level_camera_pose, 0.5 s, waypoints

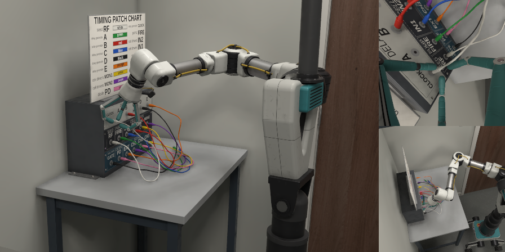R -263 470 1709, -41 86 29, -7 29 -95, 27, tips 0 -19 168, 18 9 168, -17 10 167. Base. Camera 656, 1 26 97, 100 -2 0
R434618677459586529493529405027t500500500i500500500m500500500 B500500500

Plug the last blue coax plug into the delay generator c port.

R449607677473594522469513406024t500501500i498500500m500500501
